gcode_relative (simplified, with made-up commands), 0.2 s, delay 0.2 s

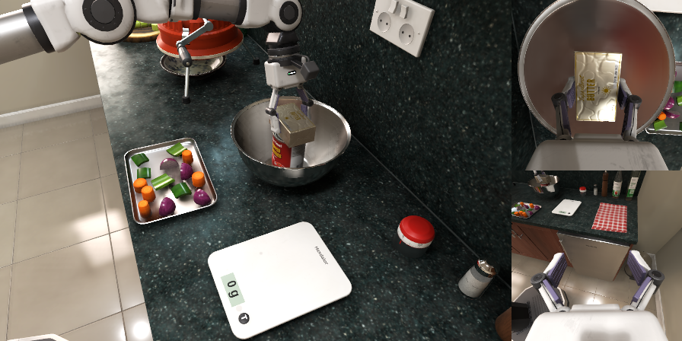R 546 -278 275, 48 80 -36, 86 -50 4, 96. L 607 678 136, 25 -25 -94, -71 -70 0, 62. Camera 761 77 581, -27 67 -69, 93 36 0

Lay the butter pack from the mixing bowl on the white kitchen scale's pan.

T2 G91 G1 X0.9 Y0.1 Z13.8 A0.0 B0.0 C0.0 S59.0
